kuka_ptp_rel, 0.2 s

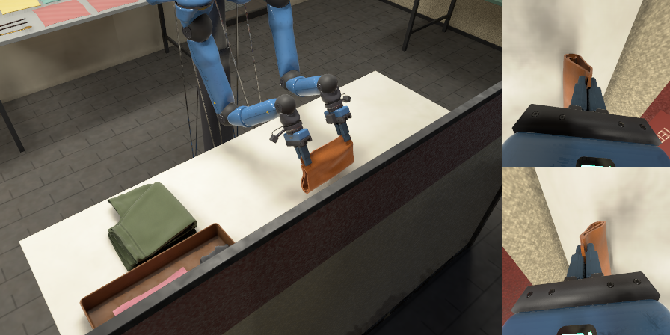R joints -8 16 112 -7 -94 -80, 613 -168 169, 57 -4 -82, -82 6 -57, 7. L joints -21 22 103 -9 -91 -76, 628 46 168, 56 -5 -82, 82 -6 57, 8. Torso joints 662. Base. Camera 1312 -1109 1246, -52 50 -69, 69 72 0

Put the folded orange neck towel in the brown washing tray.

R: PTP_REL {A1 0.49, A2 2.16, A3 -3.55, A4 0.09, A5 2.70, A6 -0.22}
R: GRIP(5.5)
L: PTP_REL {A1 0.57, A2 2.00, A3 -3.56, A4 0.08, A5 3.15, A6 -0.44}
L: GRIP(5.7)
